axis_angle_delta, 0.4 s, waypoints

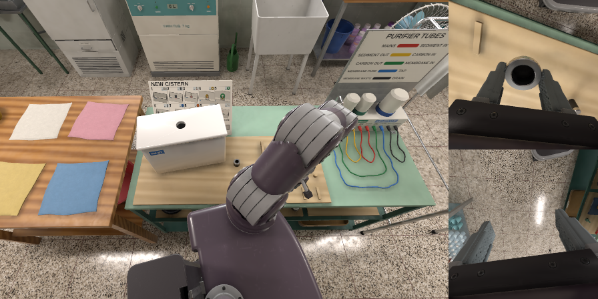R 295 -308 450, 0 0 -100, 0 100 0, 94. L 319 320 97, 1 0 -100, -99 10 -1, 52. Base. Head 76 60. Camera -41 65 998, 12 49 -86, 97 -24 0

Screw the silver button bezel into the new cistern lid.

right position: -0.1 0.0 0.0; rotation: 0.14 -0.99 0.01 0.1
left position: -5.7 3.6 6.7; rotation: -0.01 0.03 1.00 25.1; gripper: 4.2
base: 0.0 0.0 0.0
